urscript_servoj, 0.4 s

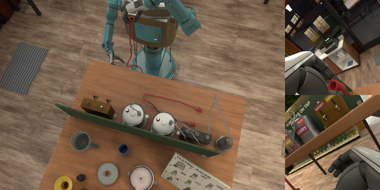R joints -17 21 -4 71 138 -54 -56, 287 -195 688, 13 97 -21, 99 -13 0, 42, tips 15 18 124, 21 75 126, 4 75 125. L joints 138 12 -49 62 104 -95 11, 387 -2 1480, 12 -23 -97, -45 85 -26, 17, tips 13 -28 124, 21 -60 125, 4 -60 125. Torso joints 297. Base. Camera 1039 300 2409, -30 -14 -94, -29 96 -5
servoj([-0.2951, 0.3676, -0.0733, 1.2326, 2.4101, -0.9483, -0.9736]) # right
rq_move(144) # right
set_thumb([0.015, 0.018, 0.124]) # right
set_index([0.021, 0.075, 0.126]) # right
set_middle([0.004, 0.075, 0.125]) # right
servoj([2.4078, 0.2026, -0.8586, 1.0826, 1.8169, -1.6608, 0.1955]) # left
rq_move(210) # left
set_thumb([0.013, -0.028, 0.124]) # left
set_index([0.021, -0.060, 0.125]) # left
set_middle([0.004, -0.060, 0.125]) # left
set_torso([0.297])
set_base([0.000, 0.000, 0.0000])

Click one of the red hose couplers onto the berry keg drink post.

servoj([-0.2665, 0.3288, -0.0868, 1.2011, 2.3984, -0.9503, -0.9934]) # right
set_index([0.021, 0.076, 0.126]) # right
rq_move(250) # left
set_thumb([0.016, -0.046, 0.119]) # left
set_index([0.020, -0.046, 0.120]) # left
set_middle([0.005, -0.056, 0.124]) # left
